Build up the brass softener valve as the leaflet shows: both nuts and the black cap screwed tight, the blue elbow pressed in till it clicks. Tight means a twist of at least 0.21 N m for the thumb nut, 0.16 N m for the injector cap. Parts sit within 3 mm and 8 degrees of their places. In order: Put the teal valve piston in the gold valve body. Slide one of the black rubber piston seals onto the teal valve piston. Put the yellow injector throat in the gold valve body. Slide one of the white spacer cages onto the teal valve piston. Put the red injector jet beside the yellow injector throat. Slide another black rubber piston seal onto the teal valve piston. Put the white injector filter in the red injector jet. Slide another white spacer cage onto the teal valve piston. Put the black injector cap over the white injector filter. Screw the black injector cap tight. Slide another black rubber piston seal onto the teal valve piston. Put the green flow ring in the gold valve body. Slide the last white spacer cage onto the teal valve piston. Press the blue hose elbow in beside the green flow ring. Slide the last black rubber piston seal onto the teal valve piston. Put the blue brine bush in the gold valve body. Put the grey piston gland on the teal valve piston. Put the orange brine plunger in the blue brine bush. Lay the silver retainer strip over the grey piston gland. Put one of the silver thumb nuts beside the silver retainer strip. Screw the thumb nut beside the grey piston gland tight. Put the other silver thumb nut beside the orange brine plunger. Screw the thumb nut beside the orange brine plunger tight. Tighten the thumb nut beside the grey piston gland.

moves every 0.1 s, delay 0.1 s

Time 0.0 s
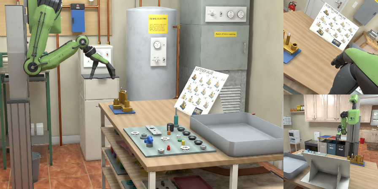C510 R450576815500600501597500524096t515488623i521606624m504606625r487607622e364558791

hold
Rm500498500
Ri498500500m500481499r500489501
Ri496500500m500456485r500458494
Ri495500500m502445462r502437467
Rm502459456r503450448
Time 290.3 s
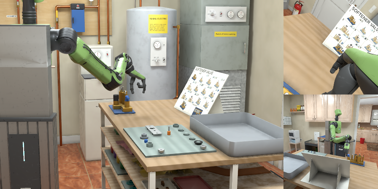C510 R500607875501600496595501530034t515513625i515580625m506544574r490540566e465578798

B500500474
R501500499 B500500463
B500500454
B500500445
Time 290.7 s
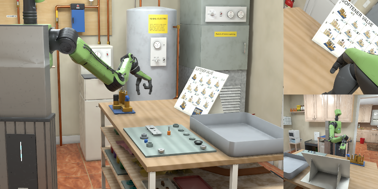C510 R511607864500600496598501522034t515513625i515580625m506544574r490540566e469578792

B500500437
R500500499500500500500 B500500431
B500500426
B500500422
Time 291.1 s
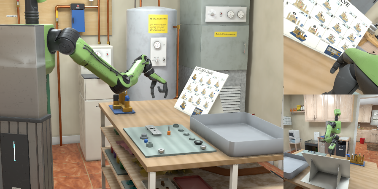C510 R536607830499600496600501500034t515513625i515580625m506544574r490540566e479578768

B500500420
R500499500 B500500419
B500500419
B500500421
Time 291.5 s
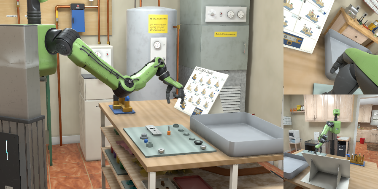C510 R553607789498600496597501476034t515513625i515580625m506544574r490540566e483578742

B500500425
B500500430
B500500437
B500500444
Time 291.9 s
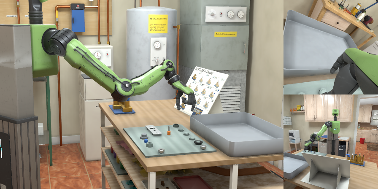C510 R560607750498600496590501457034t515513625i515580625m506544574r490540566e481578718

B500500453
R499500501 B500500462
B500500473
B500500483
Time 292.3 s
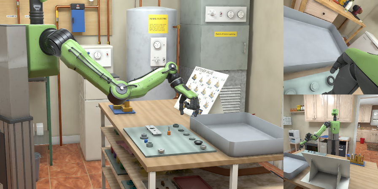C510 R560607728497600497584501446034t515513625i515580625m506544574r490540566e478578706

R500499502
hold
hold
R499500499
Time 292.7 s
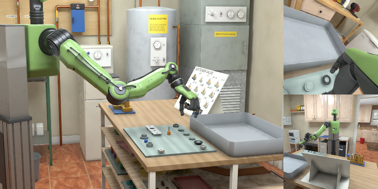C510 R560607726497600497584501445034t515513625i515580625m506544574r490540566e478578705

hold
hold
hold
R504507495500502500500
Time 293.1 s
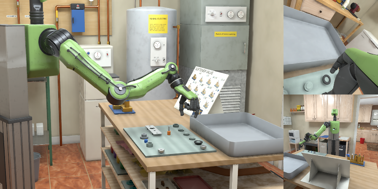C510 R559607726497600497584501445034t515513625i515580625m506544574r490540566e478578704

R509515488500503499500
R513523481500504499500
R515528476501506499500
R515529474501507499500
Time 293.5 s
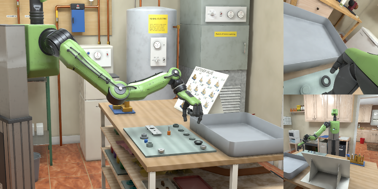C510 R565616719498600498580501440034t515513625i515580625m506544574r490540566e478577703

R513527475501506498500
R510522478501504498500
R506517483501503498500
R503508491
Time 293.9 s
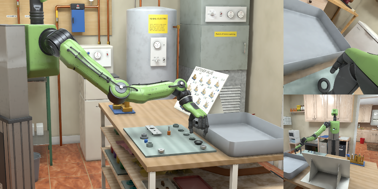C510 R569626710499600500576500435034t515513625i515580625m506544574r490540566e479576703

R500502497
hold
R499500500
hold
hold
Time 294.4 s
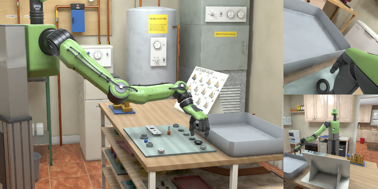C510 R569626709500600500576500435034t515513625i515580625m506544574r490540566e479576702

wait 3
R500508500500499500500
R500515500500497500500
R499516500500497500500
R499511500500498500500
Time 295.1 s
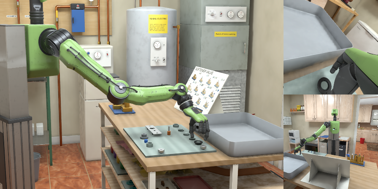C510 R569630709500600500577500437034t515513625i515580625m506544574r490540566e478577703

R500508500500498500500
R500506500500498500500
hold
hold
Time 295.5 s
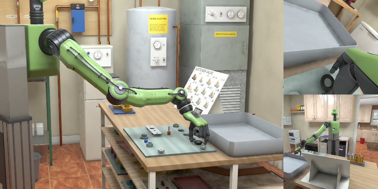C510 R569634709500600500579500439034t515513625i515580625m506544574r490540566e478578703

Rt500504500i500496500
Rt500505500i500495500
Rt500505500i500495500
Rt500505500i500495500
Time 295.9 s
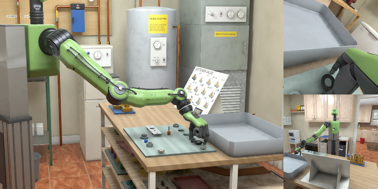C510 R569634709500600500579500439028t515517625i515576625m506544574r490540566e478578703

Rt500504500i500495500
Rt500505500i500495500
Rt500505500i500495500
Rt500503499i500497499
Rt500504499i500495499m500500498r500500498
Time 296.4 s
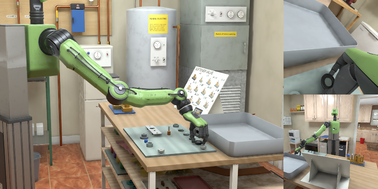C510 R569634709500600500579500439022t515521625i515572626m506544574r490540566e478578703

Rt500506499i500494499m500500497r500500497
Rm500500497
Ri501494499m500500497r500500497
hold
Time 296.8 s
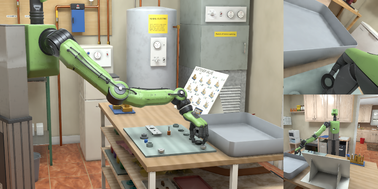C510 R569634709500600500579500439022t515521625i515571625m506544572r490540563e478578703

R500499500
R500494500500501500500m500500498r500501499
R500488501500502500500
R501482504
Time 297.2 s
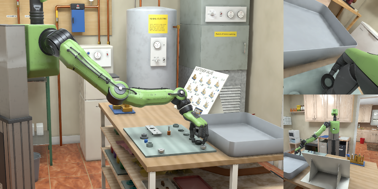C510 R569632709500600500578500438022t515521625i515571625m506544569r490541561e478577703

R502478508
R502472515499497500500
R503466522499493501500
R503462525499492501500
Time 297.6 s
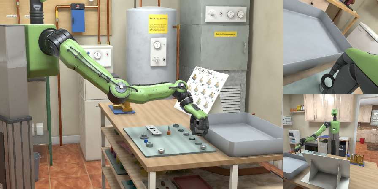C510 R570622713500600499580499440022t515521625i515571625m506544568r490541561e480575704

R502461525499492501500
R501463524499492500500
R500465522500492500500
R500472518500494500500
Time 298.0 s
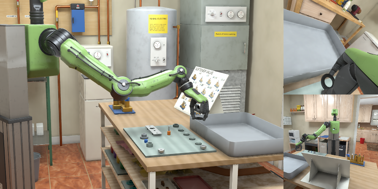C510 R571606723500600498586499450022t515521625i515571625m506544568r490541561e483572708

R500479513500495500500
R500489507
R500496503
hold
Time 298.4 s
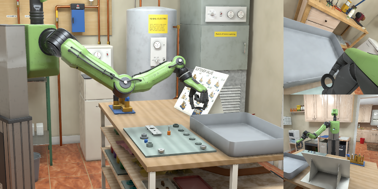C510 R571598728500600497589499455022t515521625i515571625m506544568r490541561e484571710

hold
hold
B500500505
B500500513
B500500524
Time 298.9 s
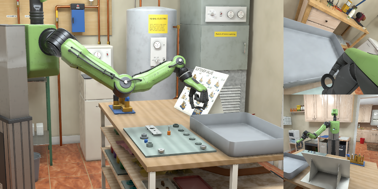C510 R571598730500600498590499455022t515521625i515571625m506544568r490541561e484571710

B500500534
R499500502 B500500544
B500500552
B500500559
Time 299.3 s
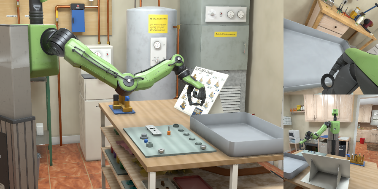C510 R570598756500600498595499467022t515521625i515571625m506544568r490541561e487571726

Rt501506499i500495499 B500500565
R500499501 B500500571
R500499501500499500500 B500500576
B500500579
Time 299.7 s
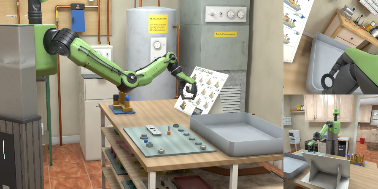C510 R562598796500600498599499488022t515521625i515571625m506544568r490541561e487571750

R499500501 B500500581
B500500582
B500500583
B500500581
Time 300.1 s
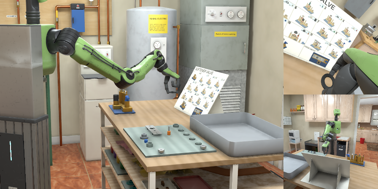C510 R542598841501600498599499513021t515521625i515571625m506544568r490541561e481571777

B500500578
B500500574
R500499499 B500500569
B500500563
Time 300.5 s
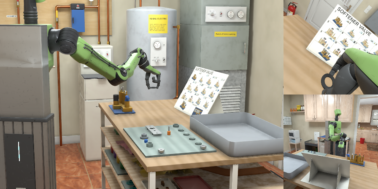C510 R516598876501600498594499534021t515521625i515571625m506544568r490541561e469571800

B500500556
B500500549
B500500540
R501500499 B500500530
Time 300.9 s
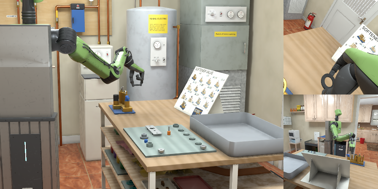C510 R493598895502600498588499548021t515521625i515571625m506544568r490541561e459571813

B500500520
B500500510
R501500500500501500500
hold
